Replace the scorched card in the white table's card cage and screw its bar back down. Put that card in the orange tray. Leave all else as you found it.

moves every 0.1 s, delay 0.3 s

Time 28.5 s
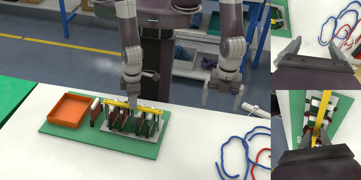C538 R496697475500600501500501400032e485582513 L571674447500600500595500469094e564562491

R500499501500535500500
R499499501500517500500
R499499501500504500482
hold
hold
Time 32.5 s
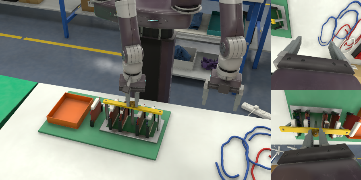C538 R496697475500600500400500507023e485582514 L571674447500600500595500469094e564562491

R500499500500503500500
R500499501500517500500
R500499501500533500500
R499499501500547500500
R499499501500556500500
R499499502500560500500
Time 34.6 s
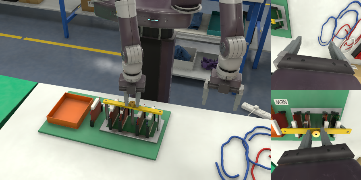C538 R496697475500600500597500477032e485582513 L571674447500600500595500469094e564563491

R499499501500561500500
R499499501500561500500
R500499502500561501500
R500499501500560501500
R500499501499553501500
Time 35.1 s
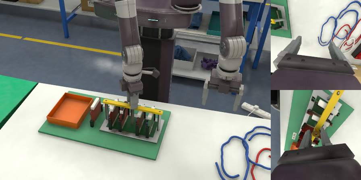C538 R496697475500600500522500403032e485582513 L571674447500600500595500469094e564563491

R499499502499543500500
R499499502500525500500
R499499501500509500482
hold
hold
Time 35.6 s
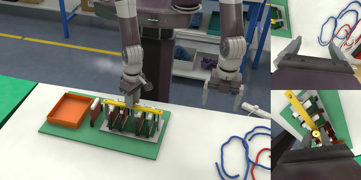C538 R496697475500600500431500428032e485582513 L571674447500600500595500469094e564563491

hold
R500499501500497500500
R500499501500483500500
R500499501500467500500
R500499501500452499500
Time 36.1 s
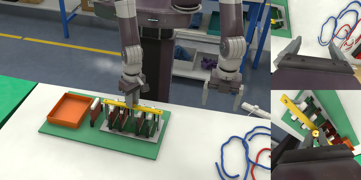C538 R496697475500600500425500434022e485582513 L571674447500600500595500469094e564563491

R500499502500443499500
R500499502500440499500
R500499502500438499500
R500499502501438499500
R500499502501439499500
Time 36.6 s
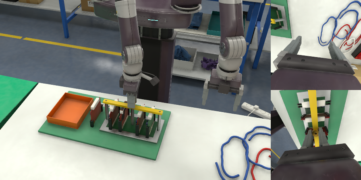C538 R496697475499600500490500400022e485582513 L571674447500600500595500469094e564563491

R500499503501439499500
R500499503501439499500
R500499503501439499500
R500499503501439499500
R500499503501439499500
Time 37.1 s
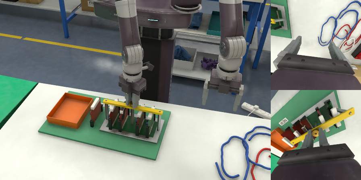C538 R496697475499600499585500447022e485582513 L571674447500600500595500469094e564563491

R499499503501439500500
R499499503501439500500
R499499503501439500500
R499499503501438500500
R499499503501439500500
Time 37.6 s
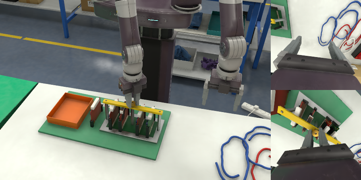C538 R496697475500600499585501553022e485582514 L571674447500600500595500469094e564562491

R498499503501439500500
R498499503501438500500
R498499502501438500500
R498499502501439500500
R498499502501440500500
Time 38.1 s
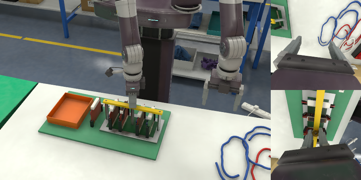C538 R497697475500600499490501599022e485582514 L571674447500600500595500469094e564563491

R498499502501441500500
R499499501501446500500
R499499501500456500500
R499499501500475500500
R499499501500491500500
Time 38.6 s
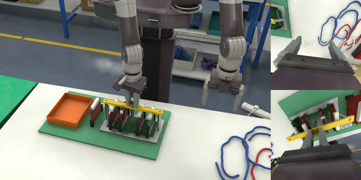C538 R496697475500600500407500537022e484582514 L571674447500600500595500469094e564563491

hold
R499499501500500500500
R499499501500500500510
hold
hold
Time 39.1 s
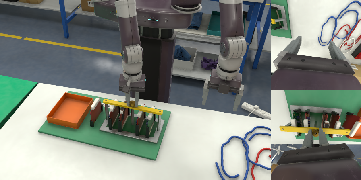C538 R496697475500600500400500507022e484582514 L571674447500600500595500469094e564563491

hold
R500499502500503500500
R500499502500517500500
R499499501500533500500
R499499501500547500500
R499499501500557501500
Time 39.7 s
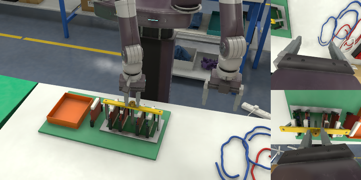C538 R496697475500600500400500508032e484582514 L571674447500600500595500469094e564563491

R500499501500560501500
R500499501500561501500
R499499502500561501500
R499499502499562501500
R499500501499561500500
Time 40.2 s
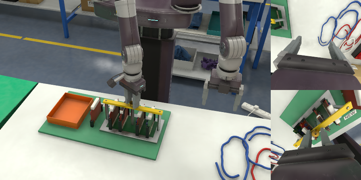C538 R496697475500600500440500580032e484582514 L571674447500600500595500469094e564563491

R500500501500561500500
R500499501500561500500
R500499501500561501500
R499499501500561501500
R499499502500561500500
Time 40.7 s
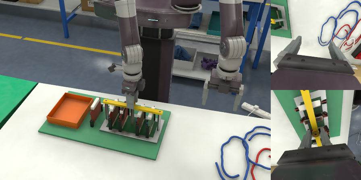C538 R496697475500600500545500589032e484582514 L571674447500600500595500469094e564563491

R499499502500562500500
R499499501500561500500
R500499501500561501500
R500499501499561501500
R500499501499561500500
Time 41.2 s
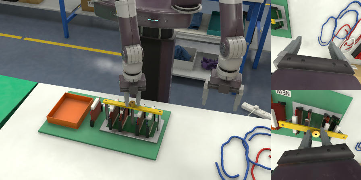C538 R496697475500600500600500499032e484582514 L571674447500600500595500469094e564563491

R499499501499562500500
R499499501500562500500
R499499501500560500500
R499499501500561501500
R500499502500560501500
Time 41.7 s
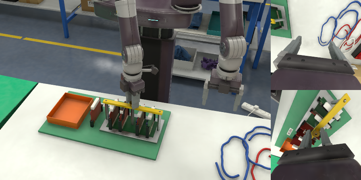C538 R496697475500600500533500406032e484582514 L571674447500600500595500469094e564563491

R500499502499553500500
R500499501499544500500
R499499501500526500500
R499499501500509500482
hold
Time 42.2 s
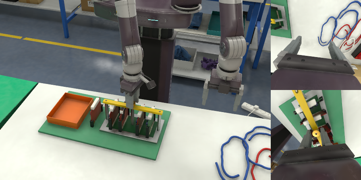C538 R496697475500600500442500418032e484582514 L571674447500600500595500469094e564563491

hold
hold
R500499501500497500500
R500499501500483500500
R500499501500467500500
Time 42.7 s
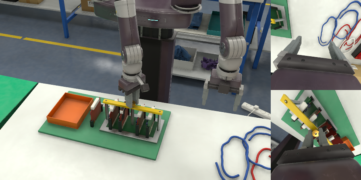C538 R496697475500600500425500434022e484582514 L571674447500600500595500469094e564563491

R500499501500453500500
R500499502500444499500
R500499502500440499500
R500499502500439499500
R500499502500438499500
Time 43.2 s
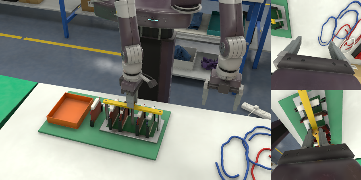C538 R496697475500600500469500405022e484583514 L571674447500600500595500469094e564563491

R500499502500438499500
R500499503501439499500
R500499503501438499500
R500499503501438499500
R500499503501438499500
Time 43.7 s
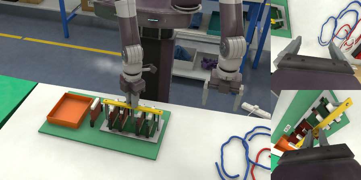C538 R496697475500600499578500438022e484582514 L571674447500600500595500469094e564563491

R500499503501439499500
R499499503501439500500
R499499503501439500500
R499499503501439499500
R499499503501439499500
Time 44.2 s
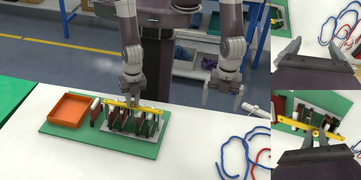C538 R496697475500600499594500533022e484582514 L571674447500600500595500469094e564562491

R499499503501439500500
R498499503501439500500
R498499502501439500500
R498499502501439500500
R498499502501439499500
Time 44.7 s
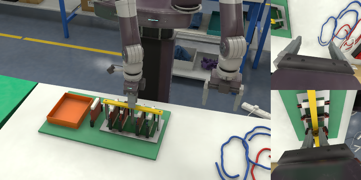C538 R497697475500600499512501599022e485582514 L571674447500600500595500469094e564563491

R498499502501439499500
R498499502500440500500
R499499501500447500500
R499499501500457500500
R499499501500474500500
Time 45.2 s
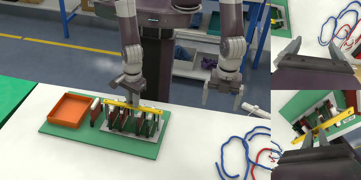C538 R496696475500600500416500555022e484582514 L571674447500600500595500469094e564563491

hold
hold
R499499501500500500500
hold
R499499501500500500510
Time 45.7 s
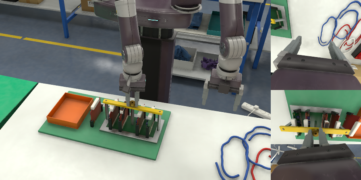C538 R496696475500600500400500507022e484583514 L571674447500600500595500469094e564563491

hold
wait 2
R500499502500502500500
R500499501500516500500
R499499501500532500500
R499499501499545500500
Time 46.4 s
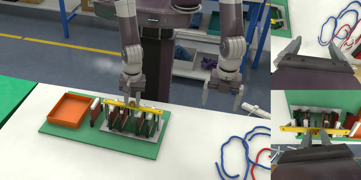C538 R496696475500600500400500506032e484583514 L571674447500600500595500469094e564563491

R499499501499553501500
R500499502500557501500
R500499502500557500500
R500499501500558500500
R499499501500558500500
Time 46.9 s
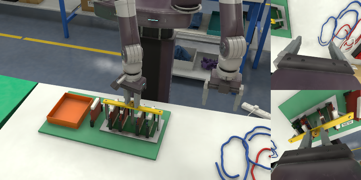C538 R496696475500600500422500562032e484582514 L571674447500600500595500469094e564563491

R499499501500558501500
R499499501500557501500
R500499501500557500500
R500499501500558500500
R499499501500559500500
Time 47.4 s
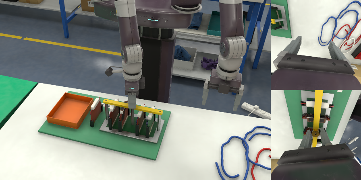C538 R496696475500600500515500599032e484582514 L571674447500600500595500469094e564563491

R499499501500557501500
R499499502500557501500
R500499502499558501500
R500499501499557500500
R500499501500557500500
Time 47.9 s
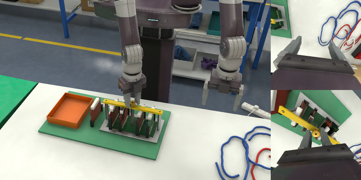C538 R496696475500600500593500536032e484583514 L571674447500600500595500469094e564563491

R499499501500551500500
R499499501500541500500
R499499501499523500500
R500499501499509500482
R500499501500501500500
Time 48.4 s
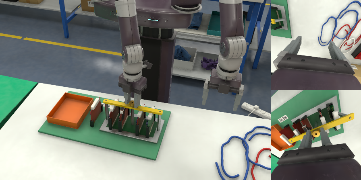C538 R496696475500600500580500440032e484583514 L571674447500600500595500469094e564563491

R499499502
hold
R499499502500497500500
R499499502500485500500
R499499502500470500500
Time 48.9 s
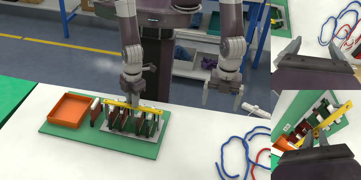C538 R496696475500600500566500425022e484582514 L571674447500600500595500469094e564563491

R499499502500456500500
R499499502500449500500
R499499502501446500500
R499499502501445499500
R499499502500444499500
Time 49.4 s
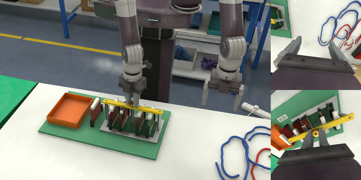C538 R496696475500600500590500456022e484582515 L571674447500600500595500469094e564563491

R499499502500444499500
R499499502500445500500
R499499502500445500500
R500499502501444499500
R500499502501445499500
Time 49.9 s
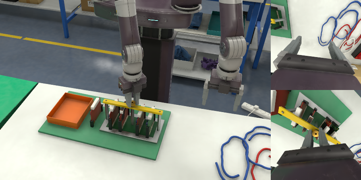C538 R496696475500600500580500560022e484582515 L571674447500600500595500469094e564563491

R500499502501445499500
R500499502501445500500
R500499502500444500500
R500498502501444499500
R499498502501444499500
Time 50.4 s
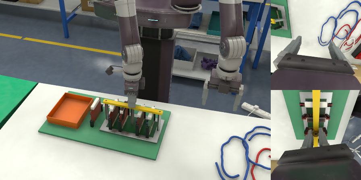C538 R496696475500600500502500600022e484582515 L571674447500600500595500469094e564563491

R499498502500445499500
R499497502500452500500
R499497502500461500500
R500498502500477500500
R500499502500492500500
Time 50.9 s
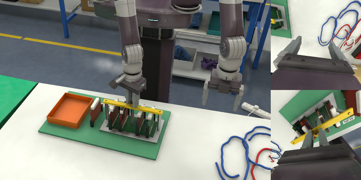C538 R496696475500600500416500555022e484582515 L571674447500600500595500469094e564563491

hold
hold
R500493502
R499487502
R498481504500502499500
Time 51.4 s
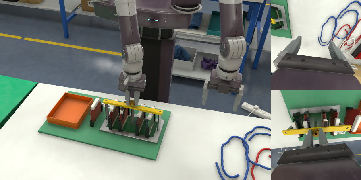C538 R496696475500600500402500521022e484582515 L571674447500600500595500469094e564563491

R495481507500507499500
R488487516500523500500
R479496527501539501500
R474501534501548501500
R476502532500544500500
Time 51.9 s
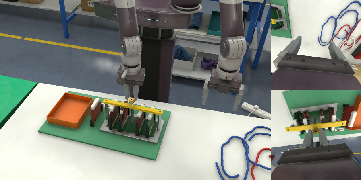C538 R495689477501600499404501529023e483576517 L571674447500600500595500469094e564563491

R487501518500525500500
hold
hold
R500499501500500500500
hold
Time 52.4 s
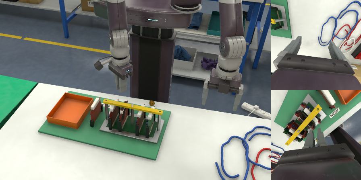C538 R485689489501600500440501580014e478570520 L571674447500600500595500469094e564563491

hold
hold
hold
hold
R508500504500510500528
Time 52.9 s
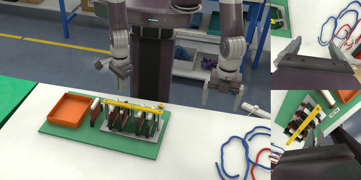C538 R485689489500600500440500580014e478570520 L571674447500600500595500469094e564563491

R518501509500522500500
R530502514500534500500
R539502516500543501500
R543503518500549501500
R544504519500551500500
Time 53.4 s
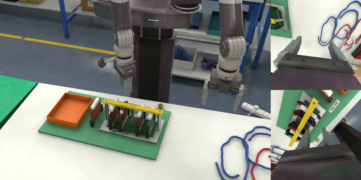C538 R490690491500600500458500591042e480570521 L571674447500600500595500469094e564563491

R541507518500551499500
R538511516500551500500
R533517514500550500500
R528523513499551500500
R523530511499551499500
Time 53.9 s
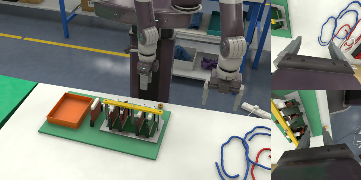C538 R514693501499600500552500585042e499573527 L571674447500600500595500469094e564563491

R518535509499551499500
R514541507500551499500
R510541505500547499500
R507534505499538499500
R505523503499526499500
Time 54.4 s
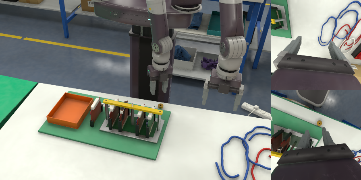C538 R525708506499600500598501519042e507585528 L571674447500600500595500469094e564563491

R502512502499514499500
R500504501
hold
hold
hold
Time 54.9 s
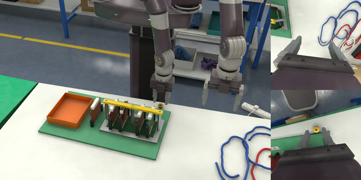C538 R528721507500600500595500469042e511599528 L571674447500600500595500469094e564563491

R500507501
R500515501
R500518501
R500515501
R500508501
hold
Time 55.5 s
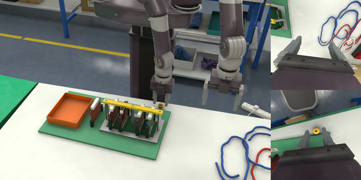C538 R529724507500600500595500469042e511603528 L571674447500600500595500469094e564563491

hold
R499500501500500500472
hold
hold
hold
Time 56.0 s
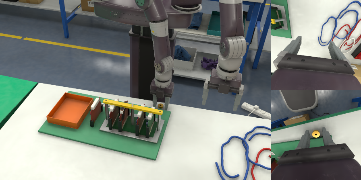C538 R529729507500600500595500469042e511607528 L571674447500600500595500469094e564563491

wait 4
R500487501 L499499501500500500460
R497476501 L498499502500501500460
R487469502 L489501506500506500460
R474470505 L477503511500513500477
R460479507 L463506515500522500500
